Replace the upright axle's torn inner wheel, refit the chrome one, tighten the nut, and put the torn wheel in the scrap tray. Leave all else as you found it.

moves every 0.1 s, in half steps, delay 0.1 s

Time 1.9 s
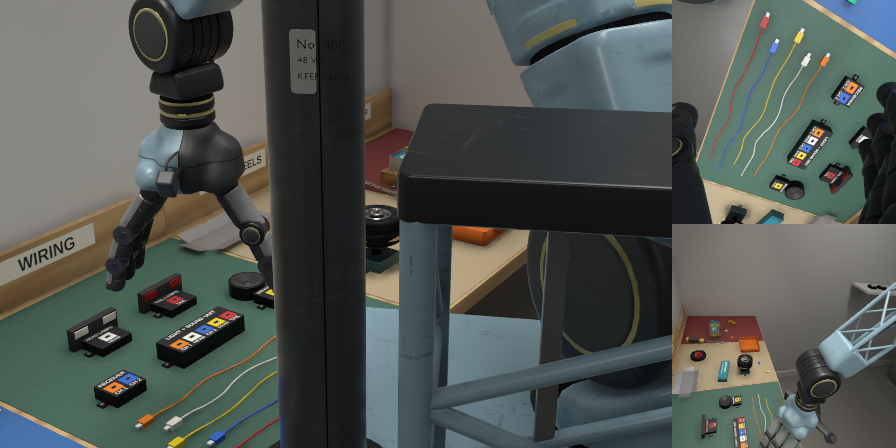C523 R457626516500600500402500520152t500408676i530590678m500590678r470590678e513471463

hold
B502500498
B506500491
B511500482
B517500474
R504500502 B523499466
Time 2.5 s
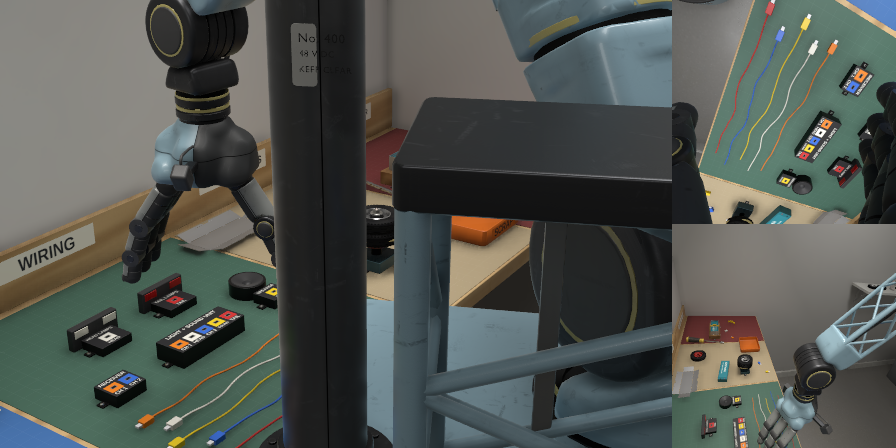C523 R464626525500600500403500524152t500408676i530590678m500590678r470590678e518471469

B529499457
B534499450
B538498444
R501500502 B542498437
R504500502 B545497434
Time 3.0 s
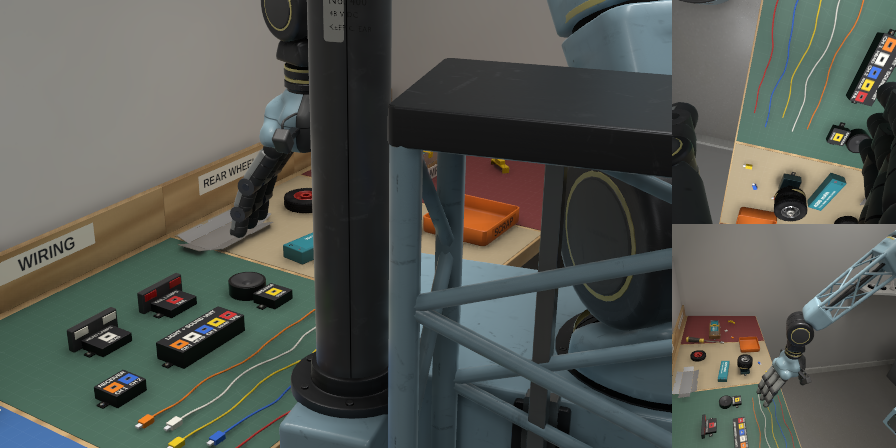C523 R498626556500600500409500542152t500408676i530590678m500590678r470590678e540471491

B548497429
B550496426
B552496424
B553496424
B553496424
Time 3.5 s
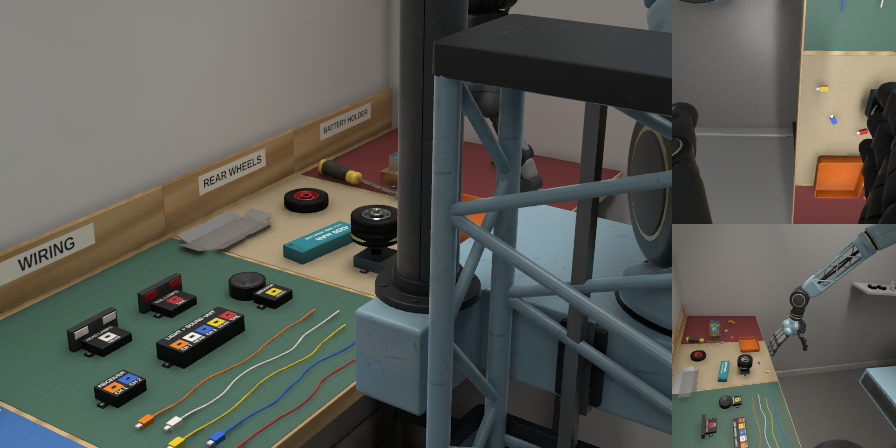C523 R557626589500600500425500566152t500408676i530590678m500590678r470590678e579471515

B552496424
B550496426
B548496429
B546497433
B543497439
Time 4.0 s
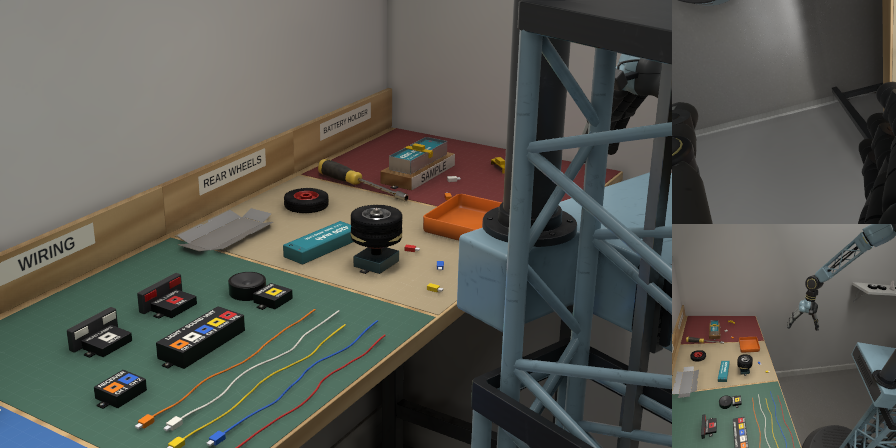C523 R621626604500600500446500584152t500408676i530590678m500590678r470590678e622471526

B540497443
B535498449
R499498498 B530498457
B525498463
B520499472
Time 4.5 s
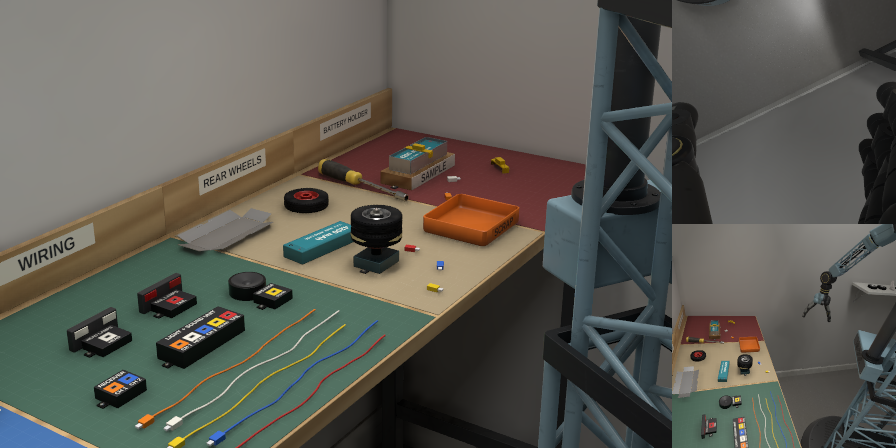C523 R666626604500600500462500593152t500408676i530590678m500590678r470590678e652471527

R497500500 B514499481
B507499488
B503499495
B504499502
R500500500 B509499510
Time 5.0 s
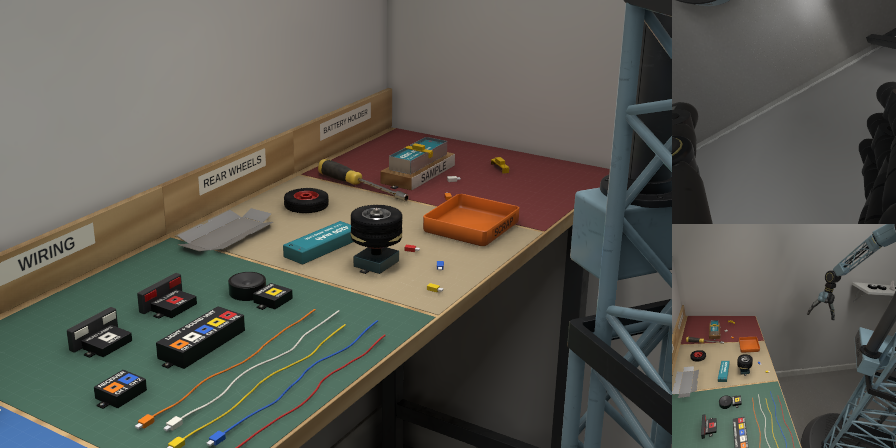C523 R674626603500600500465500594152t500408676i530590678m500590678r470590678e659471528

B515499519
B520500528
R498500501 B526500538
B531501545
B536501552
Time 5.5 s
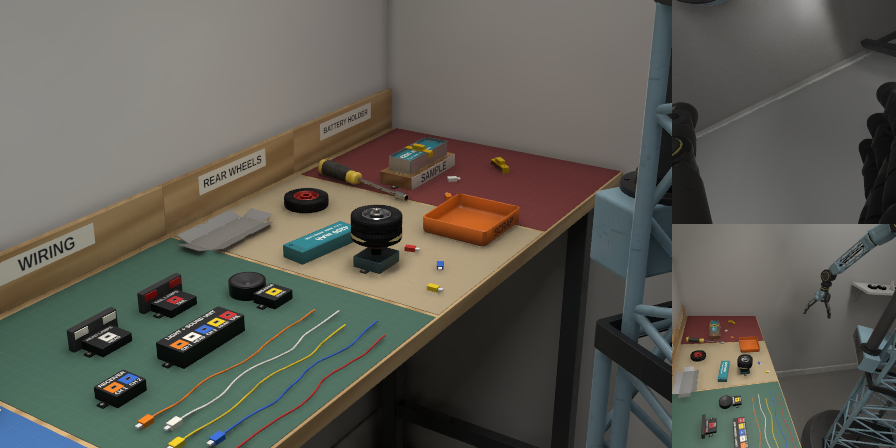C523 R671626614500600500457500590152t500408676i530590678m500590678r470590678e662471537

R498500501 B540502558
B544503564
B548503569
B552504571
B556504575
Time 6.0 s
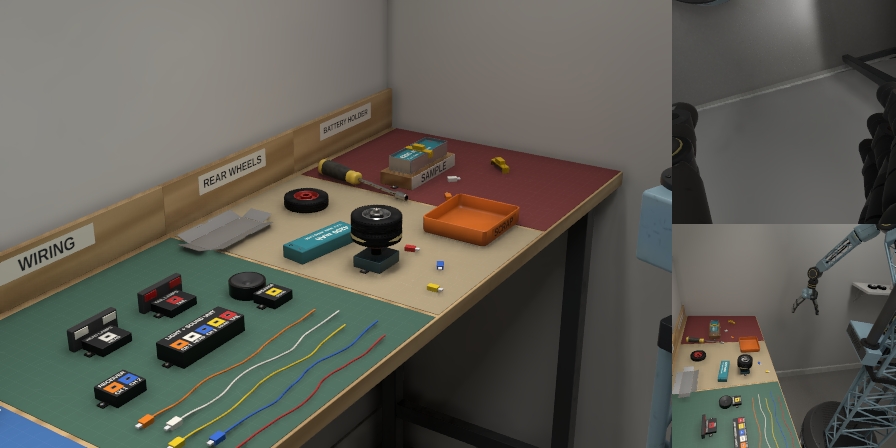C523 R656626634500600500438500578152t500408676i530590678m500590678r470590678e665471557

B558505577
B560505580
R497500500 B561506580
B562506580
B563506580
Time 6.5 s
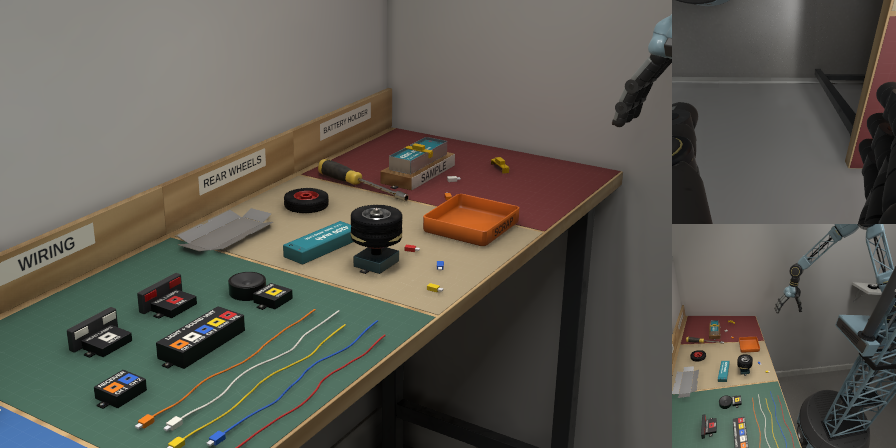C523 R631626655500600500418500557152t500408676i530590678m500590678r470590678e662471584

B563506578
B562506577
B561506575
B560505573
B558505570
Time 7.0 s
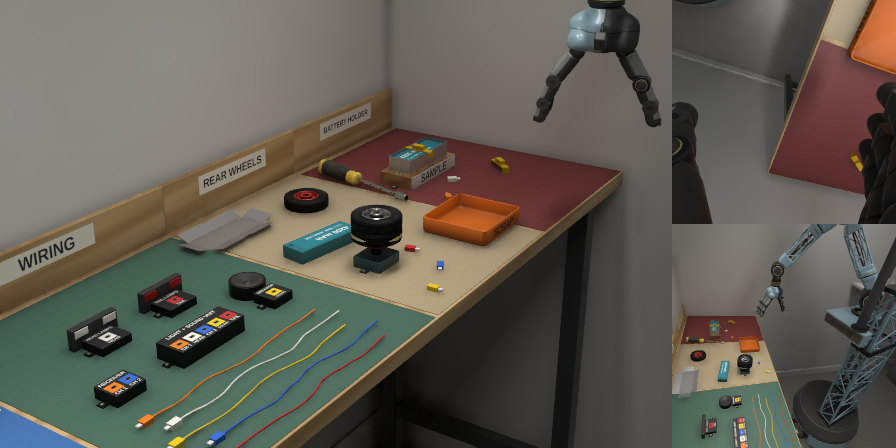C523 R600626669500600500405500530152t500408676i530590678m500590678r470590678e651471610

B555505568
B552504564
B549504558
B545504555
R502498499 B540503550
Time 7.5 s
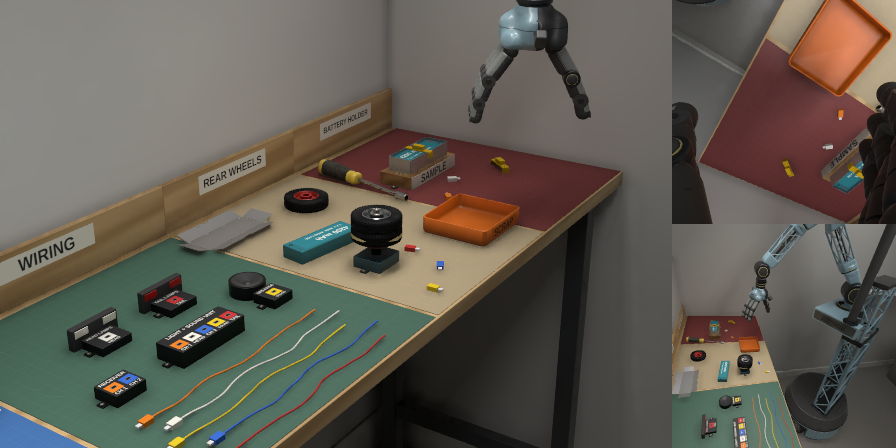C523 R573626674500600500400500505152t500408676i530590678m500590678r470590678e637471629

R502498499 B536503542
B531502536
B526502528
B521502521
R502500499 B516501515
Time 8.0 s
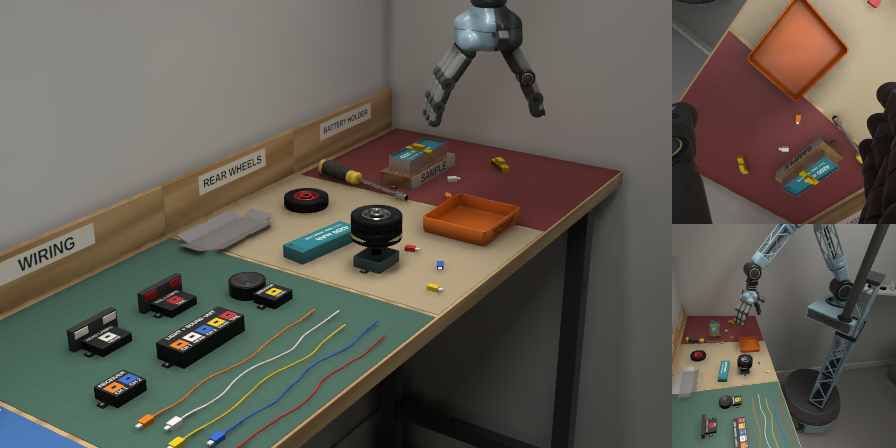C523 R557626673500600500400500491152t500408676i530590678m500590678r470590678e626471638

R502500503 B510501509
hold
hold
hold
hold
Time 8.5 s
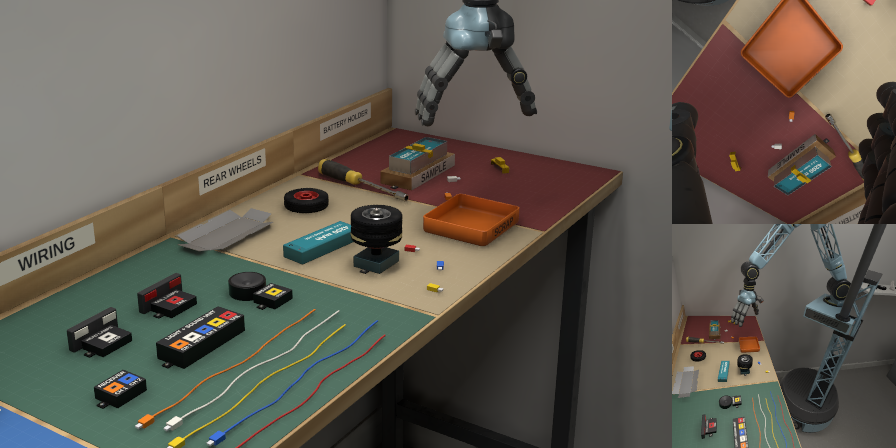C523 R556626674500600500401500490152t500408676i530590678m500590678r470590678e626471640

hold
hold
hold
hold
hold
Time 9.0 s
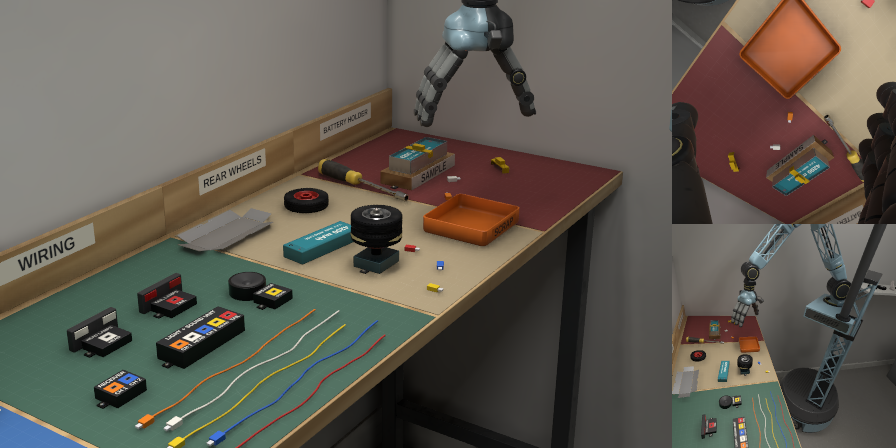C523 R556626674500600500401500489152t500408676i530590678m500590678r470590678e625471639

R489500491500510500500
R474502477500522500500
R448502458500540500500
R428504443500558500500
R418504433500568500500
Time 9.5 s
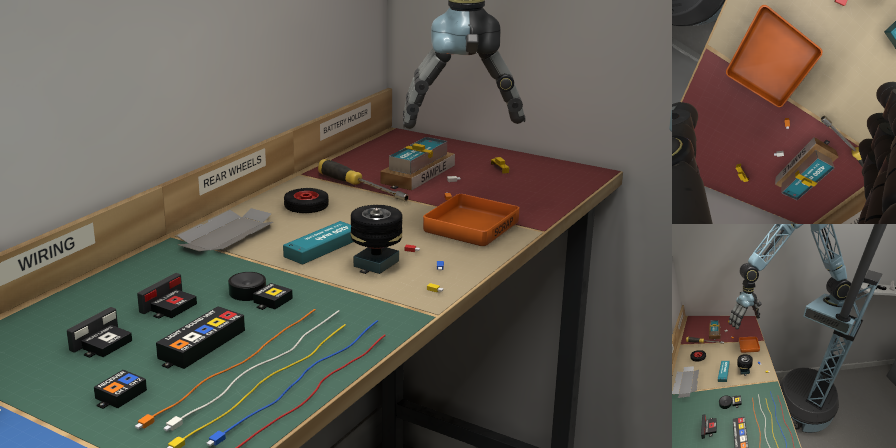C523 R545626666500600500402500518152t500408676i530590678m500590678r470590678e617473634

R413504429502570499500
R412504428502572499500
R411506426501572502500
R413506429501570502500
R419504435501566502500
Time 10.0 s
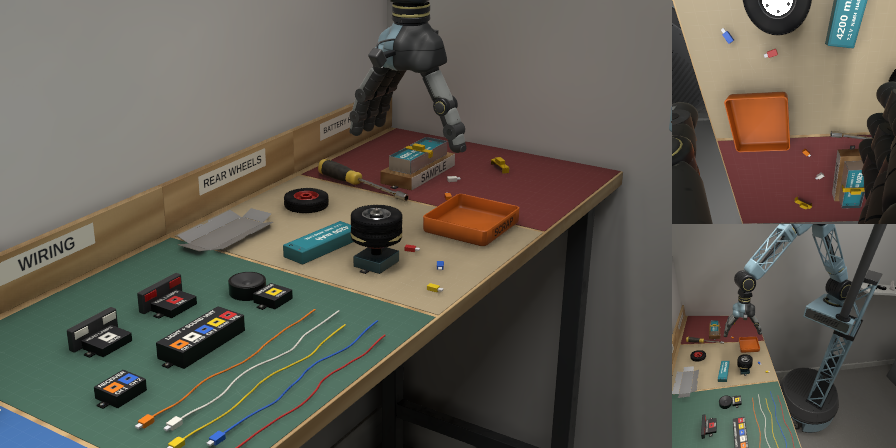C523 R521628646500600500435500576152t500408676i530590678m500590678r470590678e600479617

R440502450500550500500
R462502468500532503500
R484500487500516503500
hold
hold
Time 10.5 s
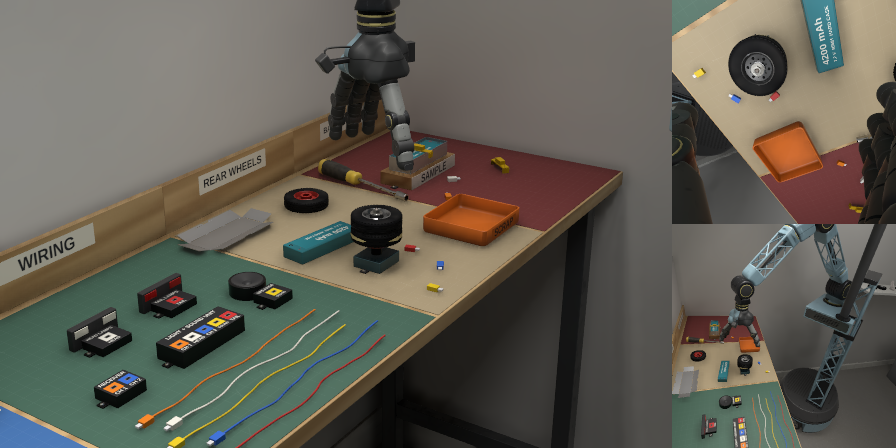C523 R512628638500600500458500591152t500408676i530590678m500590678r470590678e594483610

hold
hold
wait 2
R501498502
hold
hold
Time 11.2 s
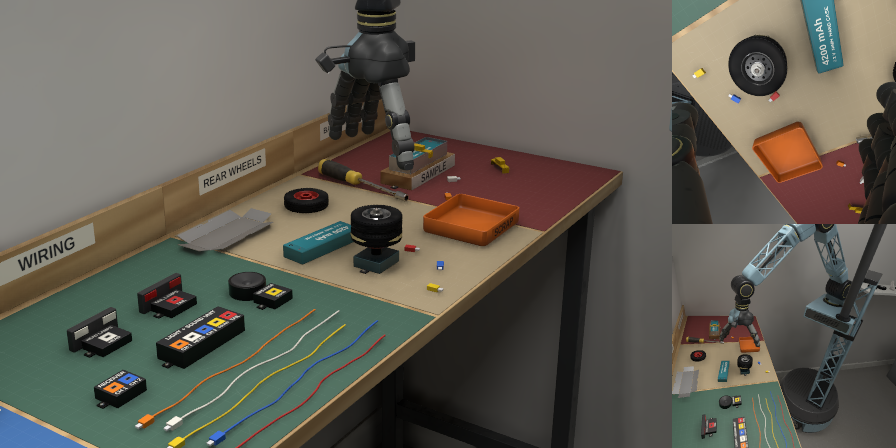C523 R512628639500600500457500591152t500408676i530590678m500590678r470590678e594483610

R502500499
R501500502t500501500i500499500m500499500r500499500
R499502513500504500500t500505500i500495500m500495500r500495500
R497504527500510500500t500508500i500492500m500492500r500492500
R491508553500522500500t500510500i500491500m500491500r500491500
R486512576501532502500t500510499i500490499m500490499r500490499
R484516595500538503500t500509499i500490499m500490499r500490499
